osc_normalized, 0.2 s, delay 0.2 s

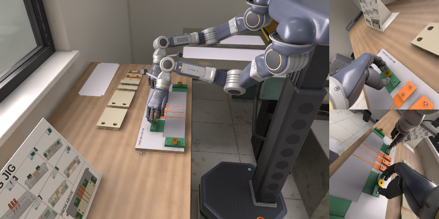R 519 -115 879, -1 -1 -100, 11 99 -1, 27, tips 15 25 125, 24 67 125, 7 68 125, -10 41 65, -21 39 59. L 518 112 880, 0 0 -100, -29 -96 0, 27, tips 15 -25 124, 24 -68 126, 6 -67 125, -10 -40 66, -22 -40 59. Base. Camera 397 978 1578, 7 -80 -60, -100 -9 1

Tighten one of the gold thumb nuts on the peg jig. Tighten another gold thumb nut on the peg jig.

[0.003, 0.003, -0.007, 0.005, -0.011, 0.589, 0.43, 0.000, 0.000, 0.000, 0.000, 0.000, 0.000, 0.000, 0.000, 0.000, 0.000, 0.000, 0.000, 0.000, 0.000, 0.000, 0.006, 0.004, -0.028, 0.005, -0.005, 0.393, 0.44, 0.000, 0.000, 0.000, 0.000, 0.000, 0.000, 0.000, 0.000, 0.000, 0.000, 0.000, 0.000, 0.000, 0.000, 0.000, 0.000, 0.000, 0.000]
